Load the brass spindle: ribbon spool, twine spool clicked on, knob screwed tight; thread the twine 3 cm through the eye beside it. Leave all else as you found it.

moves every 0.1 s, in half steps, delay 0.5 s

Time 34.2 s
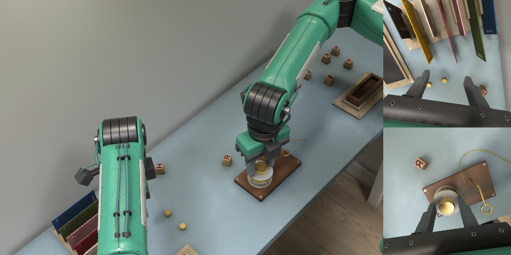C549 R526736420499600500582501557044e577678498 L458727394500600500472500596067e474670302

hold
hold
R502498500
R502498500500518500500
R502498500500546500500
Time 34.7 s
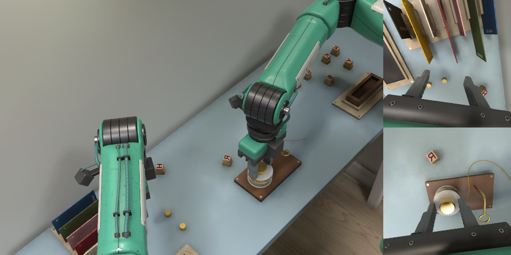C549 R525736420499600500569501573043e577678498 L458727394500600500472500596067e474670302

R502498500498576500500
R502498500498598500500
R502498500498610500500e502496502
R502498500498614500500
R502498500498614500500
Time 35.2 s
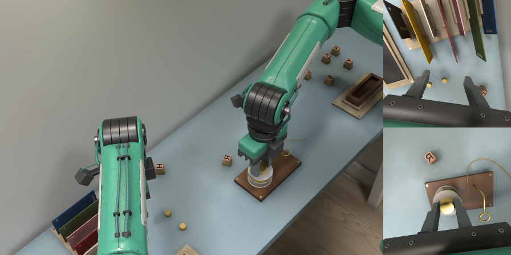C549 R525736420499600500575501566029e577678498 L458727394500600500472500596067e474670302

R502498500498612500500
R502498500498614500500
R502498500498614500500
R502498500498616500500
R502498500498614500500
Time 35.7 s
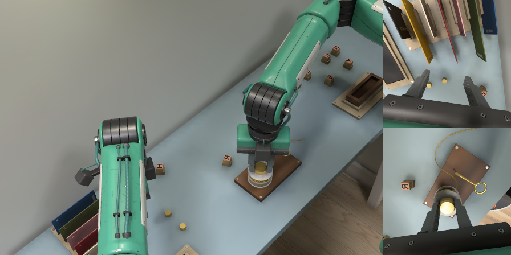C549 R526736420499600500600501490029e577677498 L458727394500600500472500596067e474671302

R502498500496614500500e502498502
R502498500496614500500
R502498500498616500500
R502498500498614498500
R502498500496614500500
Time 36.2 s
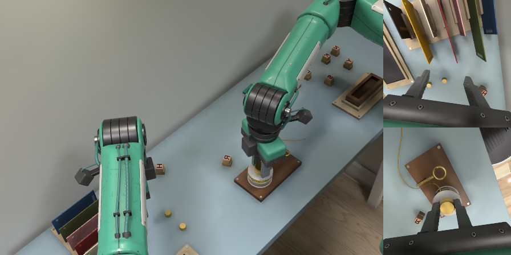C549 R526736420499600500533501406029e577678498 L458727394500600500472500596067e474671302

R502498500498614500500e502498502
R502498500498614500500
R502500500498614500500
R502500500498606500500
R502500500498592500500
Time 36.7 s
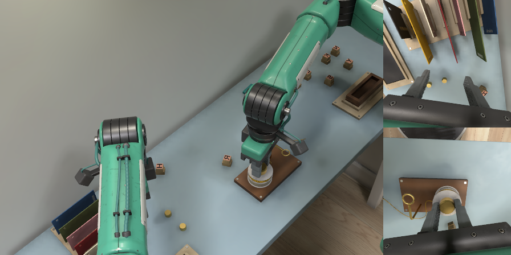C549 R525736420499600500436500423029e577677497 L458727394500600500472500596067e474670302

R502500500498566500500
R502498500498532500500
hold
hold
R502498500500500500515
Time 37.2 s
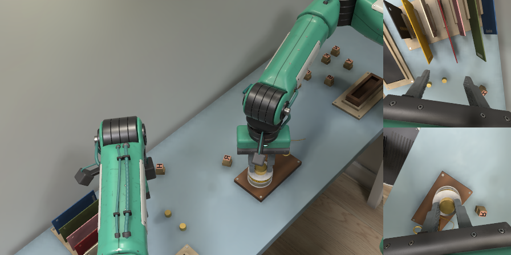C549 R526736420499600500401499511029e577677497 L458727394500600500472500596067e474670302

hold
hold
hold
R502500500500494500500
R502500500500470502500
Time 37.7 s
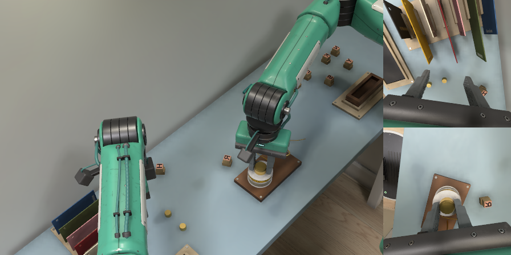C549 R526736420499600500405499532029e577677498 L458727394500600500472500596067e474670302

R502498500500440502500
R504498500502414500500
R504498500502398500500e498498498
R502498500502392502500
R502498502502388502500
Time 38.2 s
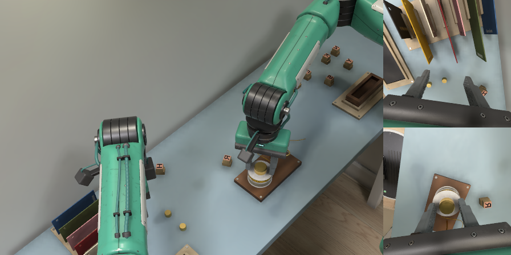C549 R525736420499600500404500529044e577677498 L458727394500600500472500596067e474670302

R504500500502388502500
R502498500500390500500
R502498500500390500500
R502498500502388502500
R502498500502388502500
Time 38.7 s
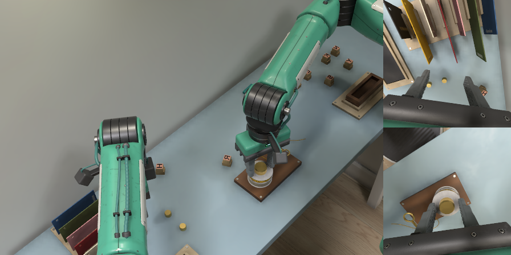C549 R525736420499600500415499448044e577677498 L458727394500600500472500596067e474670302

R502498500502388502500e500498500
R504498500502388500500
R504498502502390500500
R502500500500388500500
R502498500500388502500
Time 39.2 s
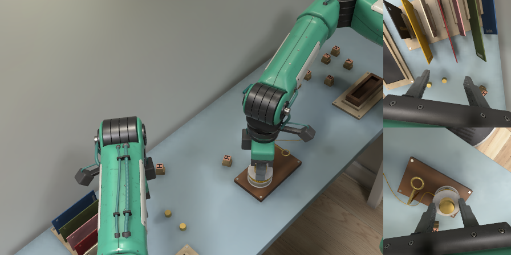C549 R525736420499600500499500400044e577678498 L458727394500600500472500596067e474670302

R502498500502390502500
R502498500502390502500
R502498500502388500500
R502498502502390500500
R502498502500404500500
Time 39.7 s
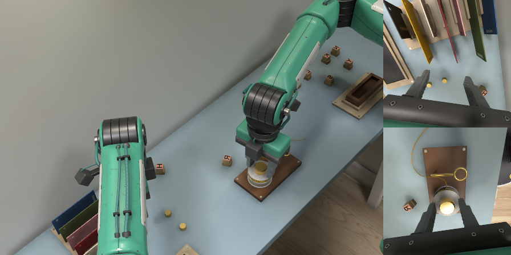C549 R525737420499600500584500446044e577678498 L458727394500600500472500596067e474670302

R504498500500422500500
R504498500500454502500
Re500494498
R502498500500498500500
R502498500500500500471
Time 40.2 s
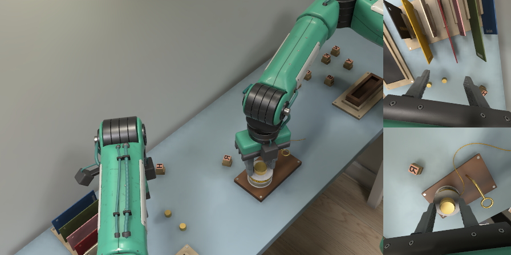C549 R525736420499600500591501541044e577678497 L458727394500600500472500596067e474670302

hold
hold
hold
R502500500500506500500
R502500500500530500500
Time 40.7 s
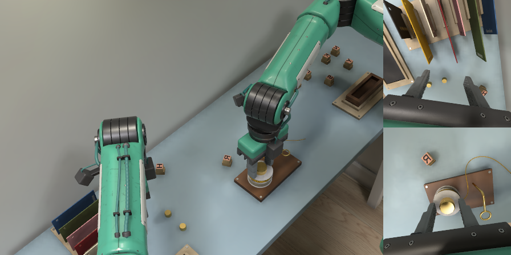C549 R525736420499600500576501565041e577678498 L458727394500600500472500596067e474670302

R502500500500560500500
R502500500498586500500
R502500500498604500500
R502500500498610500500
R502500500498610500500
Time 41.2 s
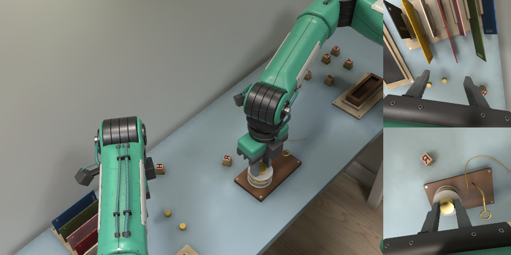C549 R526736420499600500579501562029e577678498 L458727394500600500472500596067e474670302

R502500500498610500500e502498502
R502500500498612500500
R502500500498612498500
R502500500498612498500
R502500500498610500500
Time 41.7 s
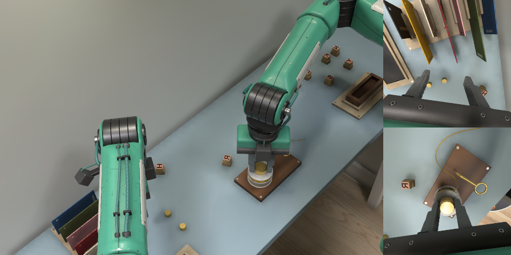C549 R525736420499600500598501482029e577678498 L458727394500600500472500596067e474670302

R502498500498610500500
R502498500498612500500
R502498500498612500500
R502500500498610500500
R502500500498612500500e500498500
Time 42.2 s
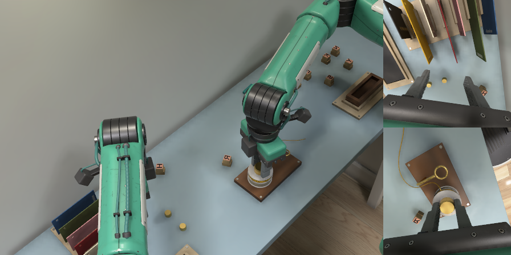C549 R525736420499600500537500407029e577678497 L458727394500600500472500596067e474671302

R502500500498612500500
R502500500498612500500
R502500500498612500500
R502500500498610502500
R502498500498598502500
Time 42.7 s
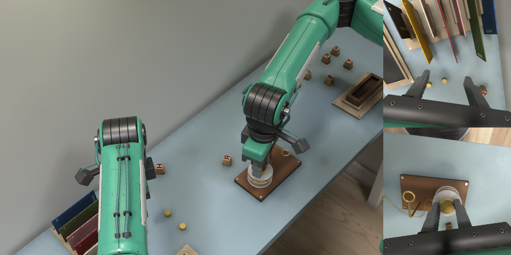C549 R525736420500600500442500419029e577678497 L458727394500600500472500596067e474671302

R502498500498580500500
R502498500498548500500
hold
hold
hold
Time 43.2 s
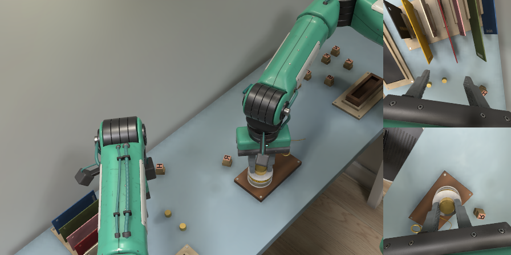C549 R526737420499600500400499504029e577677497 L458727394500600500472500596067e474670302

R502498500500502500515
hold
hold
hold
R504488500 L512498506500500500460
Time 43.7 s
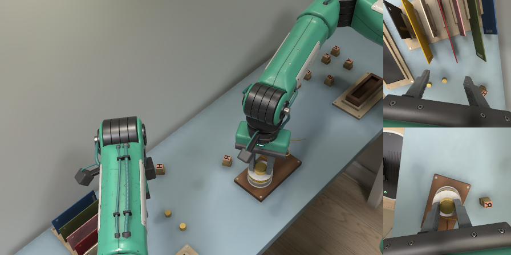C549 R525737420499600499405500532029e577678498 L458727394500600500472500596067e474670302

R504468502 L530498518500502500460
R512454514 L552498534500504500463
R526452532e532470524 L574498549500506500500
R542464556 L588498559498506500500
R555482574 L591496561498508500500
R563494587 L591498561500508500500
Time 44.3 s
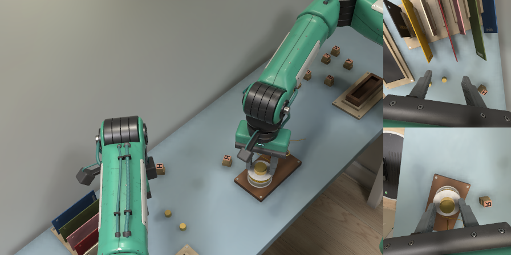C549 R526735420500600499405500533044e577677498 L459727395500600500472500596048e474670303

R565500589 L591498561502508500500e499492572
R567500589502500500500 L591498561502508500500
R567498589 L591498561500508500500
R565498587 L591498561500508500500
R563498587 L591498561500508500500
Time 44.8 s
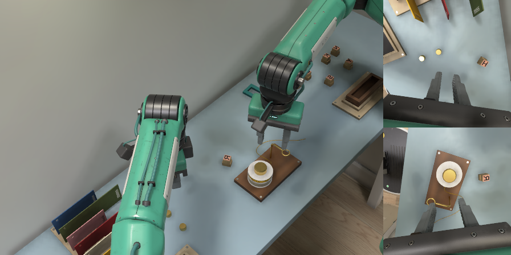C549 R535727433499600499406499533044e589672506 L479727409500600499478501597022e472670315

R563498587e616504525 L589498561500506500500e517494588
R563498587e618502517 L590498559500506498500e521492586
R563498587 L590498559502508498500e527496588
R561498585 L590500559502508500500e531500588
R553498570 L588500557500508500500e537502590
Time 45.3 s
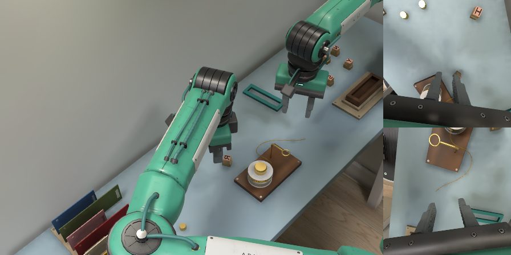C549 R551727457499600500405499533044e617674519 L502727425499600499485501599022e473668335

R540498552 L586502555500508500500e539502584
R524498530 L574516547
R510498512 L554536536502506500500
L532546520
L516546508
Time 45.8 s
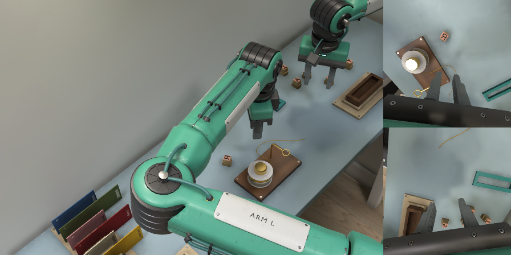C549 R568727480499600499405499533044e648675523 L526727442499600499491501600022e479667358

L506532500500502498500
L502514498
L500502498
hold
hold
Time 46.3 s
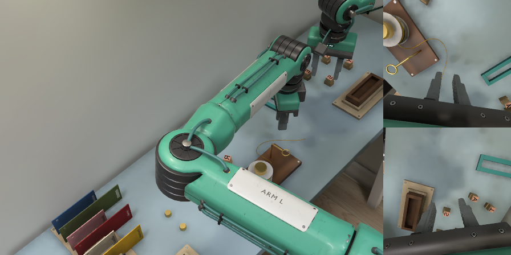C549 R572727486499600499405500533044e658676523 L540734452499600499496501600022e488670375

hold
hold
R498498496 L498498496
L498498494
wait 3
L492514498500500500495
L484532498
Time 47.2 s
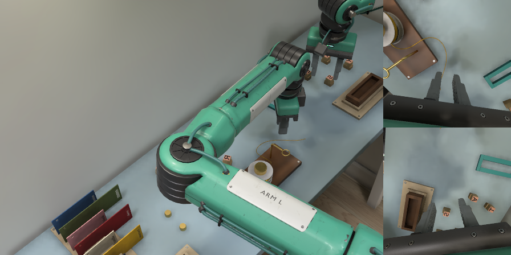C549 R572727486499600500405500533044e657676523 L541738452500600499497501600022e488673376

L484542498
L490540498e498516498
L498532498e502512504
L500522498
hold
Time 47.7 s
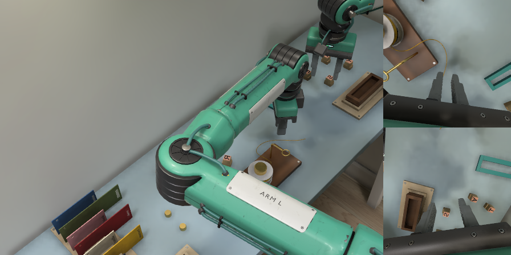C549 R572727485499600500405499533044e657676523 L539740452500600499497501600017e488674376

hold
hold
L500504496500500500483
hold
hold
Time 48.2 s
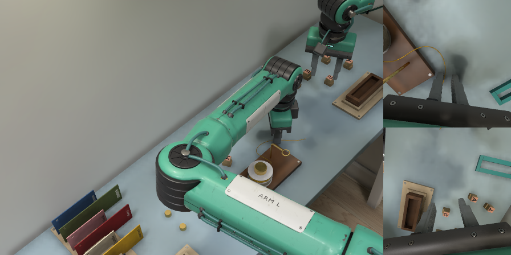C549 R572727485499600500405499533044e657676523 L538748452500600499497501600017e487678375

hold
hold
hold
L500484498
L500462498
L498438492
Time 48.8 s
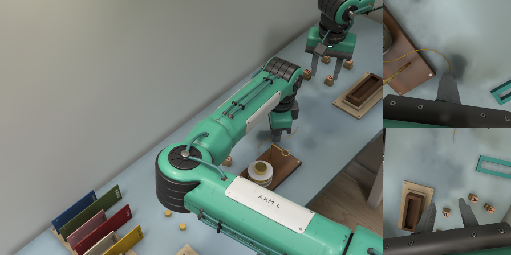C549 R572727485499600500405500533044e657676523 L538748452500600499497501600000e487678375

L496426486
L494418480
L492420474
L486428466e488458468
L482440458
L478452448
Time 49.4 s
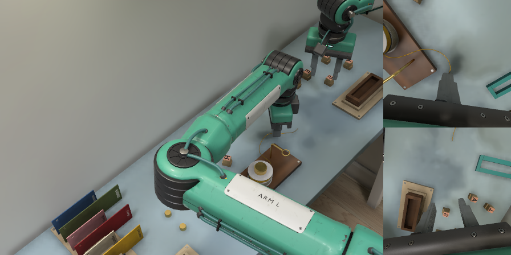C549 R572727486499600500405500533044e657676523 L538741451500600499497501600000e487675374

L479462440
L477468438500500502500
L475470440
L478474446
L484480458
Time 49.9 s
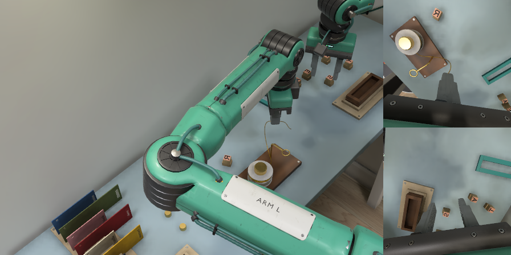C549 R572727486499600500405500533044e657676523 L535722444500600500497500600000e483664366

L492488476
L498494490
hold
hold
hold
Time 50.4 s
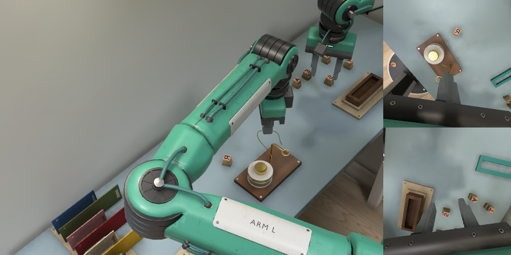C549 R572727485499600500405500533044e657676523 L528714429499600500497500600000e478660351

hold
hold
hold
hold
hold
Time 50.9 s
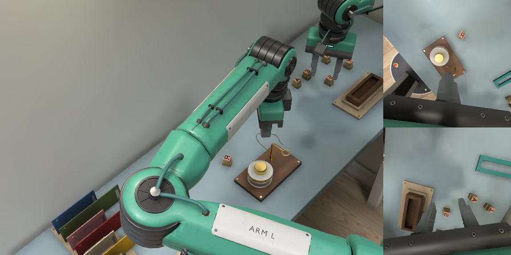C549 R572727486499600500405500533044e657676523 L527712427499600500497500600000e477660349

hold
hold
hold
hold
hold
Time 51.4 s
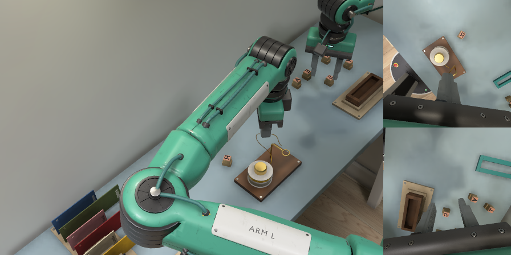C549 R572727485499600500405500533044e657676523 L527712427499600499497501600000e477660349

hold
L500500496
L506504490
L512510486
L512514488
L506514494
L506520498
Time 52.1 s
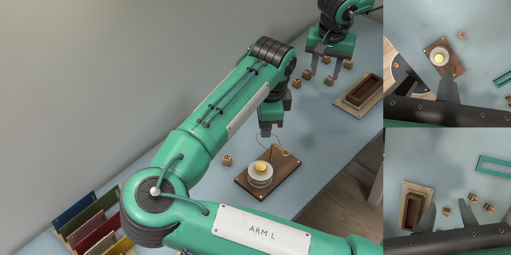C549 R572727485499600500405500533044e657676523 L527712427499600499497501600000e477660349

L508528500e500510506
L510532502
L510530502
L512530502
L512530502
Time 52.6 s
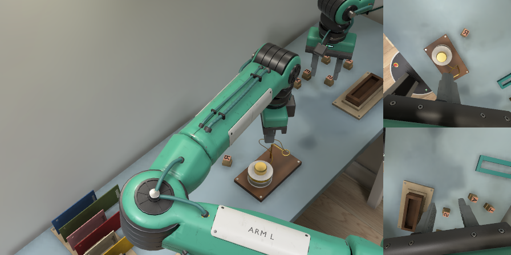C549 R572727485499600500405500533044e657676523 L529716425499600500497500600000e477661348

L514528502
L514526500
L510514498
L504504498
hold
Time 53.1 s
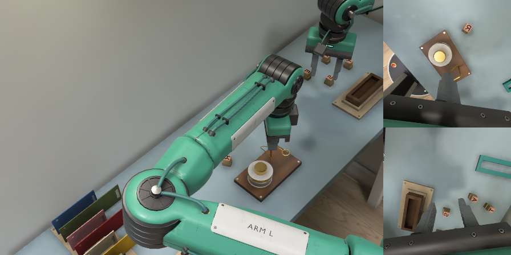C549 R572727486499600500405499533044e657676523 L532724426499600499497501600000e477664351

L500498498
hold
hold
hold
hold
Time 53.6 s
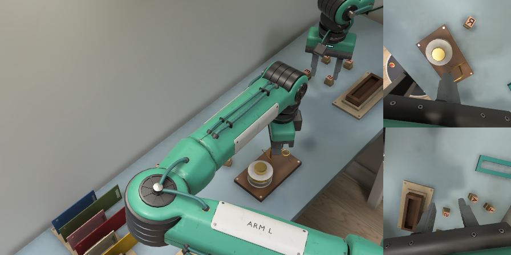C549 R572727485499600500405500533044e657676523 L534729427499600499497501600000e478667354

hold
hold
hold
hold
hold
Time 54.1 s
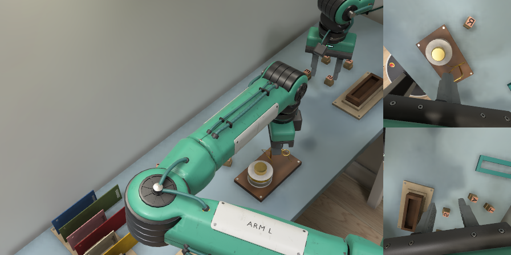C549 R572727485499600500405500533044e657676523 L534729427499600499497501600000e478667354

hold
hold
L500498498500500500518
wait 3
L502494496500500500526
L502476496
L500452498
L500432498
L500426496502500498500
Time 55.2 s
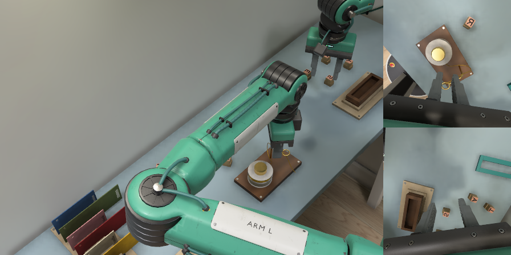C549 R572727486499600500405500533044e657676523 L534729427499600499497501600018e478667354

L500434496
L500452498e504474496
L500478498
hold
hold
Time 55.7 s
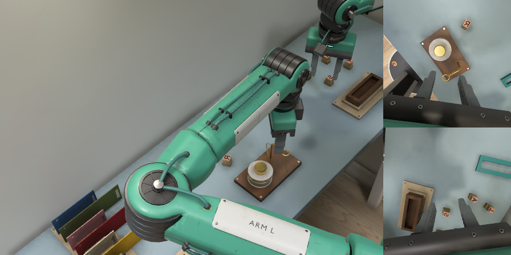C549 R572727486499600500405500533044e657676523 L534718427499600499497501600044e478663353

L500498498
hold
hold
hold
hold
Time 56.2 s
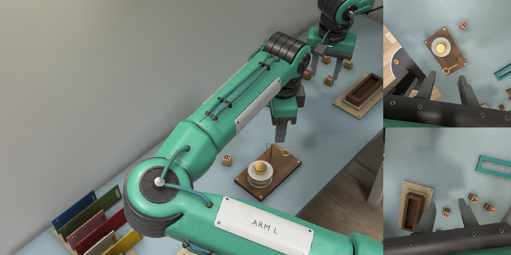C549 R572727486499600500405500533044e657676523 L534710427500600500497500600044e479658352

hold
hold
hold
hold
hold
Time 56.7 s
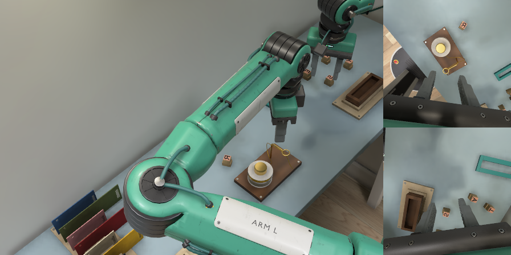C549 R572727485499600500405500533044e657676523 L534710427500600500497500600044e479658352

hold
hold
hold
hold
hold
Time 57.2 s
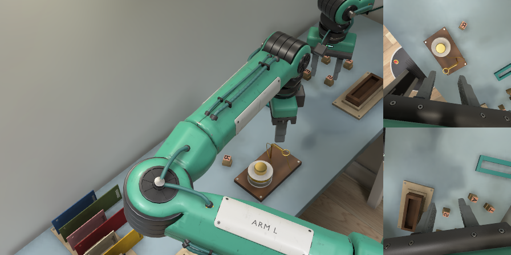C549 R572727485499600500405500533044e657676523 L534710427500600500497500600044e479658352

hold
hold
hold
hold
hold
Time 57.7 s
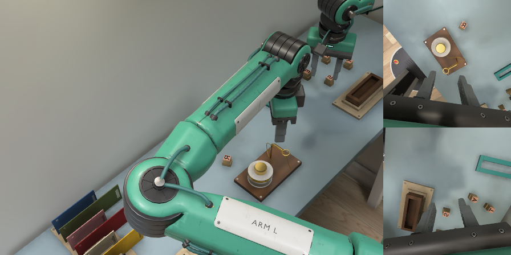C549 R572727485499600500405500533044e657676523 L534710427500600500497500600044e479658352

hold
hold
hold
hold
hold
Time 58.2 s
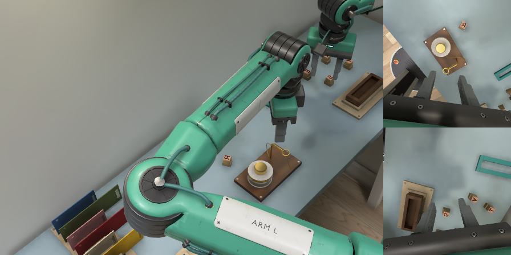C549 R572727485499600500405500533044e657676523 L534710427500600500497500600044e479658352

done
